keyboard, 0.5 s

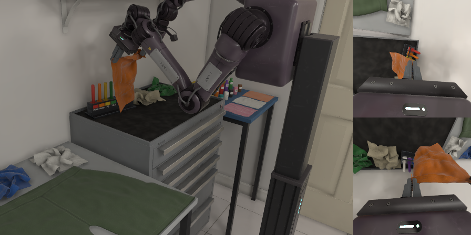R -126 295 1404, -46 87 20, -43 -2 -90, 2. L -224 295 1251, -46 84 27, -73 -53 43, 2. Base. Camera 1545, 3 39 92, 100 -7 0

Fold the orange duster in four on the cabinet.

R> a27 f40 s28 k4 q4 j1 x1 L> a27 f40 s29 k1 q1 j2 x2
